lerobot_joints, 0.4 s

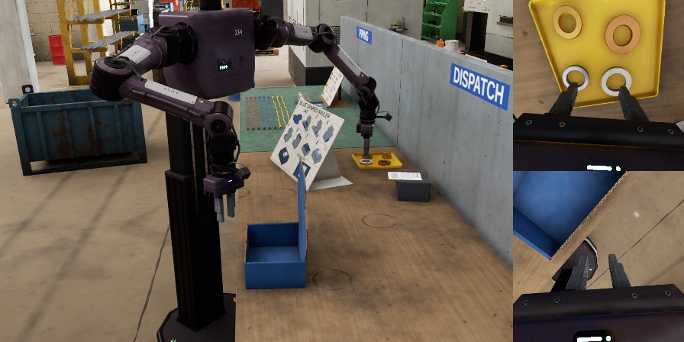R joints 72 67 -99 110 -67 -15 130, 381 -300 152, 0 0 -100, 0 -100 0, 30. L joints 51 81 -114 53 -31 27 106, 232 708 56, 0 0 -100, 47 -88 0, 62. Torso joints 907. Base. Camera 1356 -1234 759, -64 70 -34, 75 66 -4
{"right_j1.pos": 72.1, "right_j2.pos": 67.4, "right_j3.pos": -99.4, "right_j4.pos": 110.4, "right_j5.pos": -67.4, "right_j6.pos": -15.5, "right_j7.pos": 130.4, "right_grip.pos": 28, "left_j1.pos": 51.3, "left_j2.pos": 81.2, "left_j3.pos": -113.6, "left_j4.pos": 53.1, "left_j5.pos": -31.5, "left_j6.pos": 26.7, "left_j7.pos": 106.3, "left_grip.pos": 57, "t1.pos": 907.3, "forward.pos": 0.0, "left.pos": 0.0, "turn_left.pos": 0.0}

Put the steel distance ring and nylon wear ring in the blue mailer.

{"right_j1.pos": 72.1, "right_j2.pos": 67.4, "right_j3.pos": -99.4, "right_j4.pos": 110.4, "right_j5.pos": -67.5, "right_j6.pos": -15.4, "right_j7.pos": 130.4, "right_grip.pos": 28, "left_j1.pos": 49.8, "left_j2.pos": 79.7, "left_j3.pos": -113.7, "left_j4.pos": 51.2, "left_j5.pos": -30.1, "left_j6.pos": 27.7, "left_j7.pos": 106.8, "left_grip.pos": 57, "t1.pos": 907.2, "forward.pos": 0.0, "left.pos": 0.0, "turn_left.pos": 0.0}
